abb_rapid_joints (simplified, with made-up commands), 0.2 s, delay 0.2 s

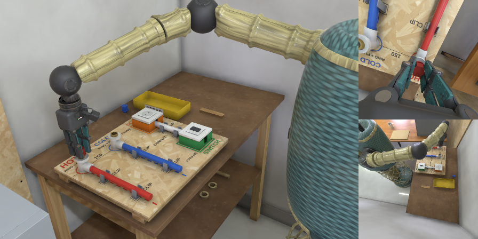R joints 102 1 70 74 -72 -75 -114, 781 229 119, 0 0 -100, -6 100 0, 22. Torso joints 616. Base. Camera 10 809 739, 48 -72 -50, -84 -54 -3
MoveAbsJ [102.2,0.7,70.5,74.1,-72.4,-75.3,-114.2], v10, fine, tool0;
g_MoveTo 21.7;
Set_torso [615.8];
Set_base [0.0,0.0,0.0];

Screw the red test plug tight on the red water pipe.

MoveAbsJ [104.7,-0.2,66.3,74.2,-68.4,-72.1,-67.6], v100, fine, tool0;
g_MoveTo 11.9;
Set_base [0.1,0.0,0.0];
